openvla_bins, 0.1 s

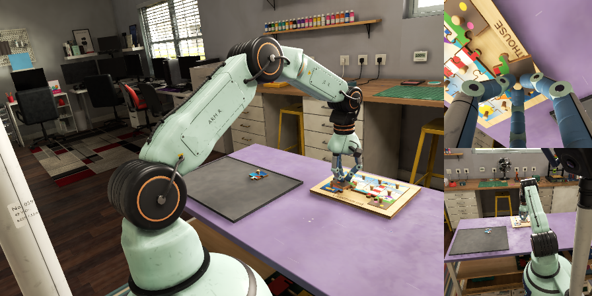R 386 90 1013, 12 93 34, -90 -5 44, 8, tips 0 -12 147, 10 6 147, -11 6 146. Base. Camera 1379, -13 -93 -34

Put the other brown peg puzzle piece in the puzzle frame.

139 135 125 127 114 123 0 128 128 128 128 128 128 128 128 128 128 128 128
